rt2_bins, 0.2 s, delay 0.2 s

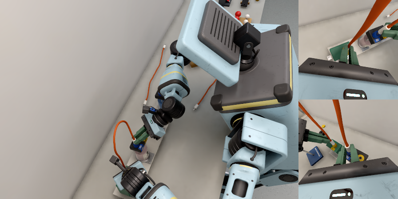R 480 249 191, 65 55 -53, 64 -77 -1, 14. L 483 374 162, 48 -43 -76, -63 -78 4, 5. Base. Camera 150 726 1103, 29 -58 -76, -94 -31 -12

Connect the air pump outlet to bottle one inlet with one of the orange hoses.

0 128 128 128 128 128 128 255 128 128 128 128 128 128 254 128 128 128
